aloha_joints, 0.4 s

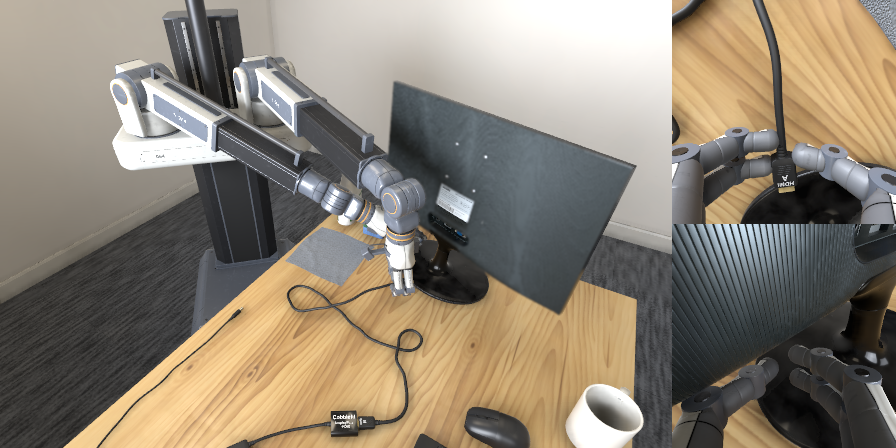R joints -49 72 238 64 -24 17, 524 513 45, 25 86 -45, 96 -29 -1, 9, tips 0 -14 145, 12 12 147, -12 12 147. L joints 19 84 250 -2 -84 -22, 676 399 37, -2 3 -100, -100 5 2, 11, tips 0 15 129, 12 -12 129, -12 -15 130. Torso joints 596. Camera 1268 141 680, -79 16 -59, 20 98 -1
[0.337, 1.461, 0.250, -0.038, -1.464, -0.382, 0.09, 0.000, 0.015, 0.129, 0.012, -0.012, 0.129, -0.012, -0.015, 0.130, -0.855, 1.264, 0.238, 1.109, -0.427, 0.303, 0.07, 0.000, -0.014, 0.145, 0.012, 0.012, 0.147, -0.012, 0.012, 0.147, 0.596]

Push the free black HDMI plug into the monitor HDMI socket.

[0.371, 1.545, 0.249, -0.051, -1.583, -0.251, 0.00, 0.000, 0.000, 0.119, 0.012, -0.002, 0.124, -0.012, -0.001, 0.124, -0.855, 1.264, 0.238, 1.109, -0.427, 0.303, 0.07, 0.000, -0.014, 0.146, 0.012, 0.013, 0.147, -0.012, 0.013, 0.147, 0.596]
